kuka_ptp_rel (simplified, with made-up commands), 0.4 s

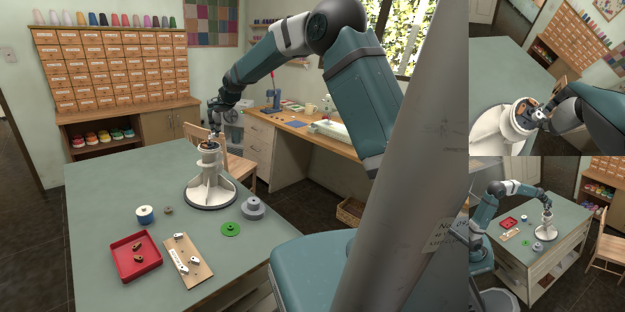R joints -21 32 88 24 0, 660 250 297, -1 0 -100, 93 36 -1, 1, tips 15 36 125, 16 60 126, 6 44 69. Torso joints 693. Base. Camera -176 328 635, 87 -16 -46, -17 -99 2

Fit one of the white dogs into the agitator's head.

PTP_REL {A1 0.01, A2 2.23, A3 1.54, A4 -3.77, A5 -0.01}
GRIP(0.0)
